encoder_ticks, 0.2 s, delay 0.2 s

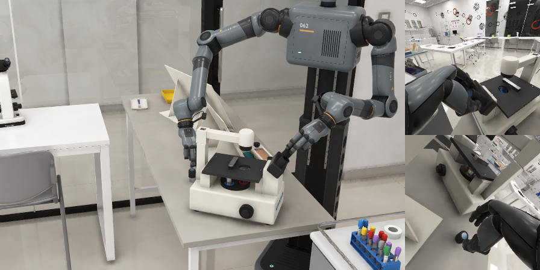R joints 16 69 -49 89 94 -26 -40, 504 -372 94, 0 1 -100, 76 66 1, 45, tips 17 16 123, 26 77 125, 6 77 125, -13 40 66. L joints 1 14 -24 114 20 -53 37, 548 50 266, 10 -58 -81, -99 2 -14, 26, tips 17 -25 124, 25 -67 125, 6 -68 125, -14 -42 56. Torso joints 883. Base. Camera 2276 550 1059, -82 -41 -39, -45 89 2
2234,2830,1494,3062,3121,1747,1596,45,17,16,123,26,77,125,6,77,125,-13,40,66,2055,2202,1778,3349,2270,1441,2466,26,17,-25,124,25,-67,125,6,-68,125,-14,-42,56,883,0,0,2048

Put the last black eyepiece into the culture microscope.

2234,2830,1494,3062,3121,1747,1596,45,17,16,123,27,78,125,6,77,125,-13,41,66,2062,2226,1799,3397,2287,1386,2473,42,17,-17,124,26,-77,125,6,-76,125,-14,-40,63,883,0,0,2048
